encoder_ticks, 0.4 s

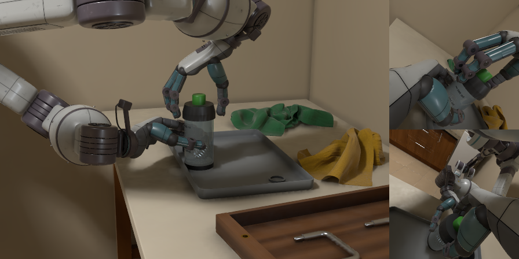R joints -45 135 69 80 130 -104 -127, 715 -302 146, 0 0 -100, -94 33 0, 84, tips 21 6 153, 30 110 154, 6 111 154. L joints 82 -8 -84 89 -32 -109 166, 710 -297 71, 91 -34 -24, -35 -93 0, 63, tips 22 -16 153, 30 -99 155, 6 -100 154. Torso joints 362. Camera 136 -1519 498, 41 87 -29, 91 -42 0
1539,3589,2835,2953,3531,869,599,84,21,6,153,30,110,154,6,111,154,2977,1962,1089,3058,1682,806,3941,63,22,-16,153,30,-99,155,6,-100,154,362

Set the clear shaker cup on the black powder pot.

1539,3589,2835,2953,3531,870,600,57,21,10,153,30,98,154,6,100,154,2977,1962,1090,3058,1682,806,3942,66,22,-15,153,30,-101,155,6,-101,154,362
